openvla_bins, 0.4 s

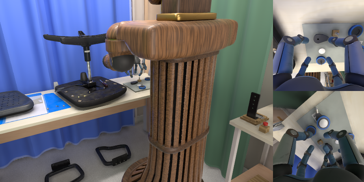R 119 -233 1931, 1 93 37, -75 25 -61, 59, tips 0 -41 178, 37 0 178, 0 38 178, -37 0 178. L -27 -163 1860, 2 91 42, 29 -41 86, 96, tips 0 59 179, 57 0 179, 0 -57 179, -57 0 179. Base. Camera 648, -2 -93 -37

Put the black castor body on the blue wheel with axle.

131 129 130 128 128 128 73 128 128 129 132 128 130 128 131 130 124 128 130 127 130 146 112 117 122 125 128 127 128 128 128 128 128 128 128 128 128 128 128 128 128
